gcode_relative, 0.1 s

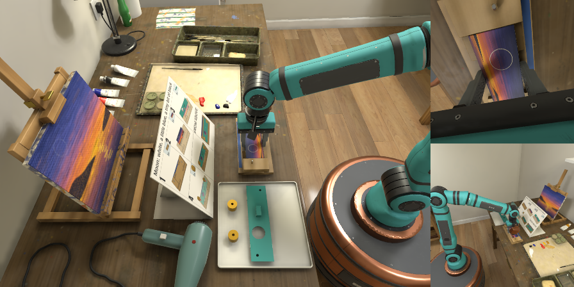R 591 -193 29, 0 1 -100, 98 -21 0, 57. Base. Camera 811 361 763, -10 -62 -78, -98 21 -4

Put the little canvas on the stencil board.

G91 G1 X0.1 Y0.1 Z-0.7 A0.0 B0.0 C0.0 S66.9
